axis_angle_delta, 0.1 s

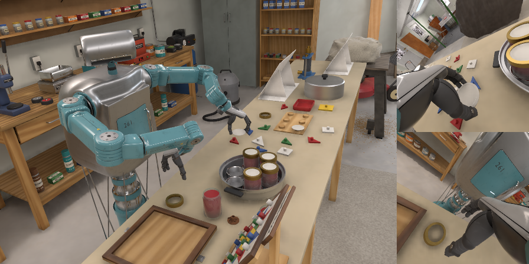R 405 -114 137, 0 0 -100, -97 26 0, 88, tips 15 -5 124, 24 98 125, 6 98 126. L 499 320 132, -1 0 -100, -76 -65 0, 63, tips 15 -8 124, 24 -86 125, 7 -85 125. Base. Camera 1038 -963 818, -46 77 -44, 88 48 -8

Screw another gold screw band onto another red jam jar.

right position: -0.2 -0.2 -3.6; rotation: 0.09 -0.13 -0.99 0.5; gripper: 8.8; thumb: 0.0 -0.1 0.0; middle: 0.0 0.0 0.0
left position: 0.0 0.0 0.0; gripper: 5.9; thumb: 0.0 -0.2 0.0; index: -0.1 0.0 0.0; middle: 0.0 0.1 0.0
base: 0.0 0.0 0.0
